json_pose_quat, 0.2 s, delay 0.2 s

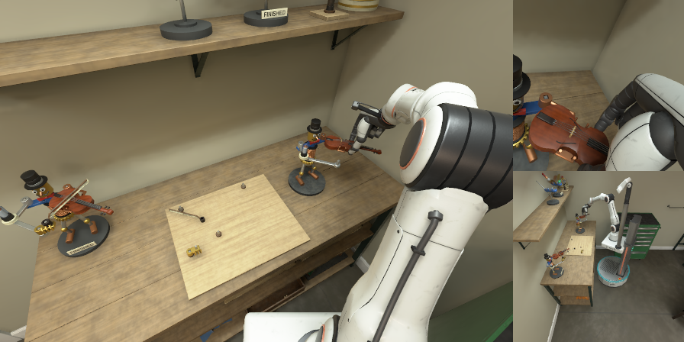R 721 -211 249, 6 18 -98, 95 -30 0, 35, tips 21 28 177, 21 104 179, 9 64 89, -14 61 79, -31 60 72. Base. Head 0 45. Camera 23 155 803, 71 0 -71, 0 -100 0
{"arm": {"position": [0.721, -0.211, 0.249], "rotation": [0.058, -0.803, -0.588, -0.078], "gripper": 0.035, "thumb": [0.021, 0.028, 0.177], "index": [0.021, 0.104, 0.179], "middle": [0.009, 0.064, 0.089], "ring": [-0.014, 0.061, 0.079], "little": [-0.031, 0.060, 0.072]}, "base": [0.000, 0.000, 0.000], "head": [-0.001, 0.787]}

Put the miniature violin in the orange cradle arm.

{"arm": {"position": [0.721, -0.211, 0.248], "gripper": 0.093, "thumb": [0.022, -0.012, 0.176], "index": [0.022, 0.146, 0.177], "middle": [0.009, 0.063, 0.103], "ring": [-0.014, 0.057, 0.089], "little": [-0.030, 0.056, 0.082]}}
